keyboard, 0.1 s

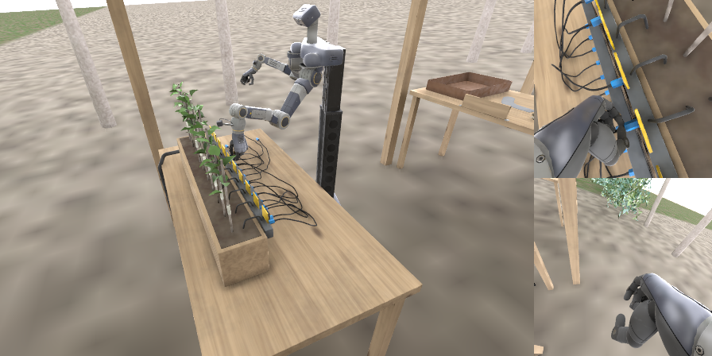R -190 632 2356, -8 96 -29, -97 0 25, 16, tips 17 25 106, 17 69 107, 7 44 74, -10 40 66, -21 39 60. L -213 695 1285, -46 82 35, -44 -55 71, 0, tips 17 -43 103, 18 -59 109, 7 -44 68, -10 -41 60, -21 -40 54. Base. Camera 854, -3 55 84, 100 5 0

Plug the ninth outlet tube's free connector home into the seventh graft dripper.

R> a1 L> d5 r3 s1 z5 thumb 0 7 0 index -2 -8 2 middle -1 -1 2 ring 0 2 1 little 1 1 1 B 0 0 -0.1
